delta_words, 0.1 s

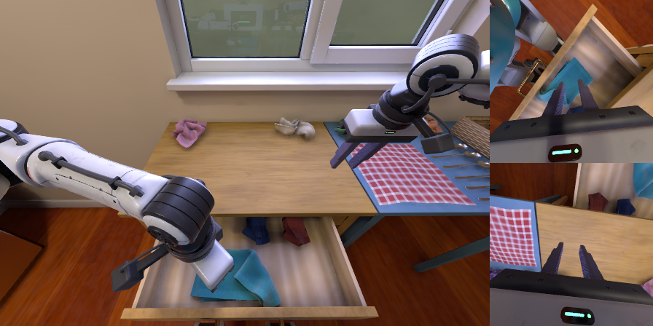R 266 321 322, 0 97 25, -100 0 0, 41. L -86 436 101, -5 100 0, -74 -3 67, 34. Base. Head 0 45. Camera 1290, 0 71 71, 100 0 0

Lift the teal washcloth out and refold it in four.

R right 0 tipaway 0 L left 14 down 9 near 3 ccw 8 B500500500
